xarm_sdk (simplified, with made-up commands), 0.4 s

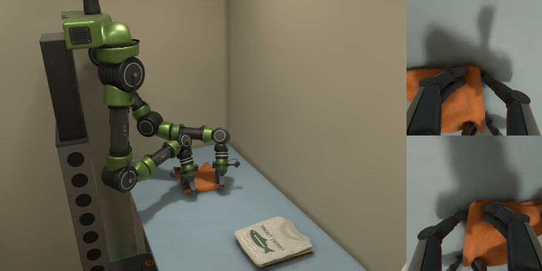R 334 -98 822, 3 21 -98, -14 97 20, 30, tips 0 -24 145, 12 23 146, -12 23 147. L 484 -110 822, 0 19 -98, -29 -94 -19, 30, tips 0 24 146, 12 -23 147, -12 -23 146. Base. Camera -73 -1442 1693, 31 86 -39, 93 -35 -3
right.set_servo_cartesian([333.6, -98.2, 821.8, 168.5, 3.4, -172.6])
right.set_gripper_position(203)
right.move_thumb(0.0, -24.1, 145.3)
right.move_index(11.5, 23.1, 146.5)
right.move_middle(-11.5, 23.1, 146.7)
left.set_servo_cartesian([484.2, -110.5, 821.8, -169.3, 3.2, -16.8])
left.set_gripper_position(202)
left.move_thumb(0.0, 24.1, 145.7)
left.move_index(11.5, -23.2, 146.7)
left.move_middle(-11.5, -22.7, 146.4)
base.move(0.0, 0.0, 0.0)

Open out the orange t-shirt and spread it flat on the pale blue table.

right.set_servo_cartesian([333.4, -96.8, 820.2, 168.5, 3.4, -172.6])
right.set_gripper_position(179)
right.move_thumb(0.0, -22.7, 145.4)
right.move_index(11.5, 20.5, 146.4)
right.move_middle(-11.5, 21.1, 146.7)
left.set_servo_cartesian([484.7, -109.2, 818.7, -169.3, 3.2, -16.8])
left.set_gripper_position(167)
left.move_thumb(0.0, 20.0, 144.3)
left.move_index(11.5, -18.9, 145.8)
left.move_middle(-11.5, -18.9, 145.8)
base.move(0.1, 0.1, 0.0)
